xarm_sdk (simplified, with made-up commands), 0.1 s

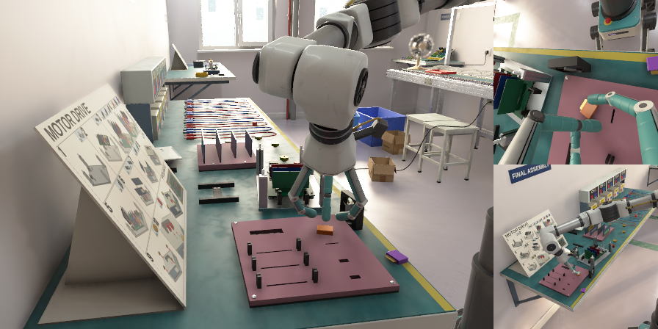R 531 28 60, -27 -47 -84, 42 73 -54, 45, tips 0 34 176, 23 14 199, -23 13 200. Base. Camera 852 605 361, -27 -91 -32, -96 29 -1
arm.set_servo_cartesian([531.0, 27.7, 59.9, -147.0, 0.2, 150.0])
arm.set_gripper_position(217)
arm.move_thumb(0.0, 33.7, 176.4)
arm.move_index(22.5, 13.6, 199.3)
arm.move_middle(-23.0, 12.8, 199.6)
base.move(0.0, 0.0, 0.0)

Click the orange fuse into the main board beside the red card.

arm.set_servo_cartesian([531.6, 27.7, 51.7, -147.0, 0.2, 150.0])
arm.set_gripper_position(218)
arm.move_thumb(0.0, 33.6, 175.8)
arm.move_index(22.6, 14.1, 199.9)
arm.move_middle(-22.9, 12.8, 199.7)
base.move(0.0, -0.2, 0.0)
